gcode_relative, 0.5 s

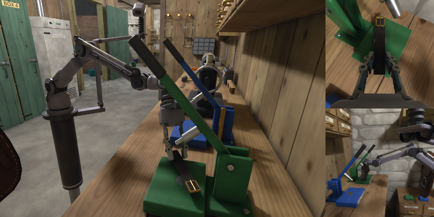R 680 275 83, 61 -19 -77, -30 -95 0, 31. Camera 1074 -31 409, -80 50 -34, 52 85 3

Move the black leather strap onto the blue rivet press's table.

G91 G1 X-64.5 Y15.3 Z-0.9 A0.2 B-0.4 C30.4 S0.6
